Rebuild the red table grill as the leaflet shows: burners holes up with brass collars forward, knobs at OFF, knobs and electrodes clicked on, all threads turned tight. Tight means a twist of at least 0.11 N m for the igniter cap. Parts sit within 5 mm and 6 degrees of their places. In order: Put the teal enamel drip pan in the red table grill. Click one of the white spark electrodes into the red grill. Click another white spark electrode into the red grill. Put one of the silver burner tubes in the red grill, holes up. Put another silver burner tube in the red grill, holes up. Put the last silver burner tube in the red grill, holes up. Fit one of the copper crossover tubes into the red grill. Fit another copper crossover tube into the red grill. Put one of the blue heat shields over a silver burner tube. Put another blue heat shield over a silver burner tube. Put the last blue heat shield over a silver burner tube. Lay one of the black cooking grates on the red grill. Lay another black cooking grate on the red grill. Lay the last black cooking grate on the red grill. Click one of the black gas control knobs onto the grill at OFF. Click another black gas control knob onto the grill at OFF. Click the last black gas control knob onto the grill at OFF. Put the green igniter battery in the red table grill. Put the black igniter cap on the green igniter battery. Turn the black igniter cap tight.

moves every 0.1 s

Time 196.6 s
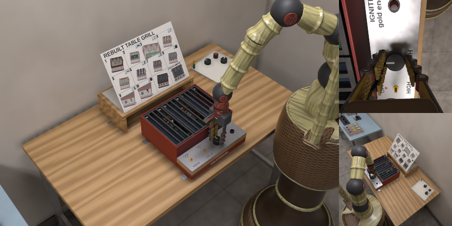C545 R552852563501600500567499426037e601690567

R501497500501500500510
hold
hold
R501497500500500501500
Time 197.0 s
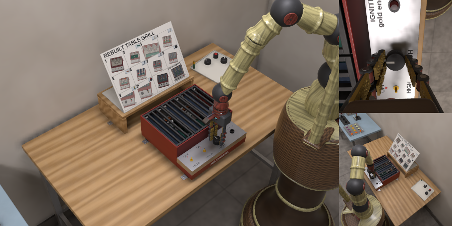C545 R552851563501600500567499426042e601690567

hold
hold
R502494500
R502486500
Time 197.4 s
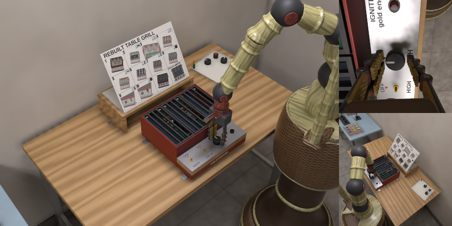C545 R552851563501600500567500426048e602689567

R502471502500500500505
R503456505
R503446514
R505446527
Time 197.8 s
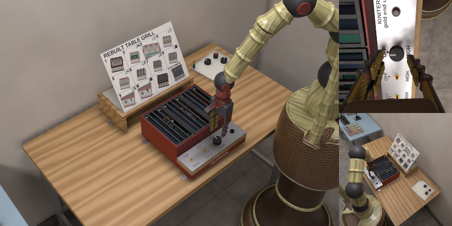C545 R553835566500600500567500426050e613679569

R507453540
R509465551
R510476558
R511485562
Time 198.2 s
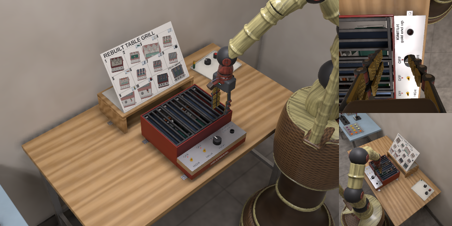C545 R556820586500600499567499426053e624672577

R511491563501498500500
R511496564501495500500
R511500564501493499500
R512504565501492499500
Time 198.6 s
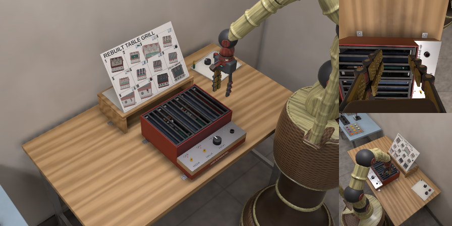C545 R559818612501600498572499430053e626672587

R511507564502491500500
R511508564502491500500
R512510563502490500500
R512512563501489500500
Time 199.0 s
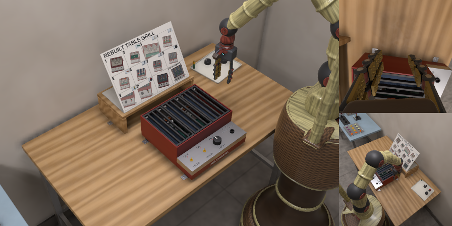C545 R563822638501600499580499440053e623676600

R512513563501489500500
R511514563502489500500
R511516562502488500500
R511517562501488500500
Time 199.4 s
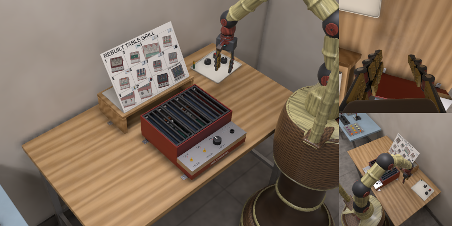C545 R567828664501600498589499454053e620683615

R511518562501488500500
R511518561502488500500
R511519561502488501500
R512520560501489501500
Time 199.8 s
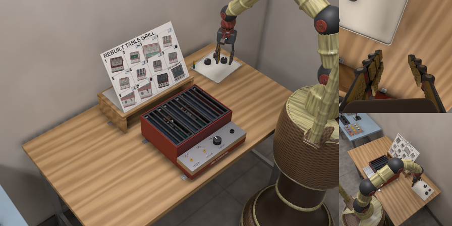C545 R570836690501600498595499470053e618694631

R512521560501489500500
R511522560502490500500
R510523559502490500500
R510524557502491500500
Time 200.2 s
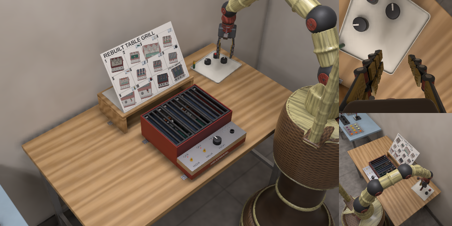C545 R574845715501600498599499485053e617709647

R509523552501492500500
R508520543501494501500
R506516532502496501500
R505511519
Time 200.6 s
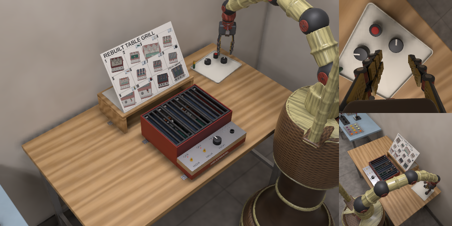C545 R577854734500600498600500494053e618724659

R502506509502499500500
R501502503501499500500
R500499500
hold
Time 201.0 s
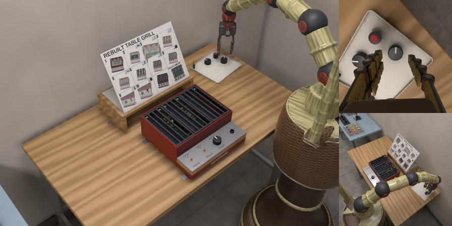C545 R577856737500600499600500495053e618727660

hold
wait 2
R500498497
hold
R500497498
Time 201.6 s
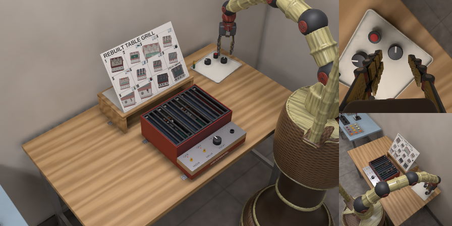C545 R577857736500600499600500495053e618726660

hold
hold
R501503499
R501509499
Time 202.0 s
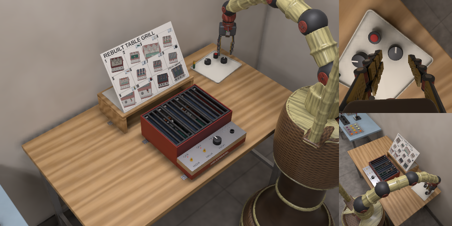C545 R577858736500600499600500495053e618727660

R501517498
R500521499
R500521498
R500516499
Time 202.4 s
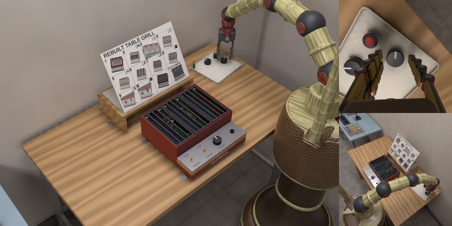C545 R577867736501600499600499495053e617733662

R500510499
R501505498
R501502498
hold
